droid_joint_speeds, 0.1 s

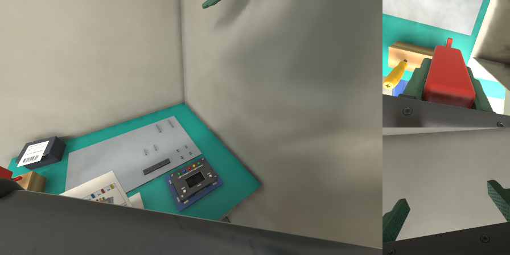R joints 161 2 -137 66 -27 19 -95, 632 54 1461, 76 56 -33, -17 -33 -93, 110. L joints 95 119 -64 129 -75 102 -39, 191 521 1129, 0 0 -100, -78 -63 0, 42. Torso joints 492. Base. Camera 127 11 1418, 69 9 -71, 14 -99 0

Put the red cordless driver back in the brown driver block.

[0.01, 0.00, 0.00, 0.01, 0.00, -0.01, 0.01, 0.00, 0.00, 0.36, -0.28, -0.48, -0.17, -0.12, -0.89, 0.71, 0.001, 0.000, 0.000, 0.00]
